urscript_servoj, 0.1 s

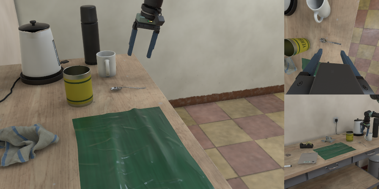R joints 88 47 -104 113 37 -84 98, 436 -99 149, 26 -3 -97, -91 -34 -23, 62. Torso joints 842. Camera 348 890 490, 7 -89 -46, -100 -8 -1
servoj([1.5294, 0.8268, -1.8089, 1.9691, 0.6522, -1.4579, 1.7181])
rq_move(57)
set_torso([0.842])

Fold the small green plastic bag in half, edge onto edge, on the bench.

servoj([1.5674, 0.8322, -1.9046, 2.0161, 0.5850, -1.3743, 1.6526])
rq_move(70)
